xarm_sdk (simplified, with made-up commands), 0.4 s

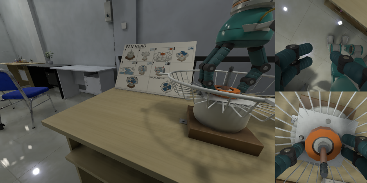R 389 -254 126, 0 0 -100, 23 97 0, 56, tips 0 -35 145, 12 39 147, -12 38 147. L 351 254 294, 0 0 -100, 1 -100 0, 25, tips 0 22 145, 12 -21 146, -12 -21 146. Base. Camera 188 -11 196, 93 -11 -34, -12 -99 0
right.set_servo_cartesian([388.9, -253.6, 126.1, -179.8, -0.1, 166.8])
right.set_gripper_position(379)
right.move_thumb(0.0, -34.9, 145.0)
right.move_index(11.5, 38.6, 146.6)
right.move_middle(-11.5, 38.2, 146.7)
left.set_servo_cartesian([350.7, 254.0, 294.4, -179.9, 0.2, 0.4])
left.set_gripper_position(171)
left.move_thumb(0.0, 21.8, 145.2)
left.move_index(11.5, -20.7, 146.1)
left.move_middle(-11.5, -20.7, 146.1)
base.move(0.0, 0.0, 0.0)

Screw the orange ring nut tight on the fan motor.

right.set_servo_cartesian([390.2, -252.8, 127.9, -179.8, -0.1, 202.6])
right.set_gripper_position(386)
right.move_thumb(0.0, -37.1, 145.0)
right.move_index(11.5, 37.1, 146.6)
right.move_middle(-11.5, 37.4, 146.7)
left.set_gripper_position(172)
left.move_thumb(0.0, 21.1, 145.8)
left.move_index(11.5, -20.8, 146.0)
left.move_middle(-11.5, -20.8, 146.1)
base.move(0.0, 0.1, 0.0)
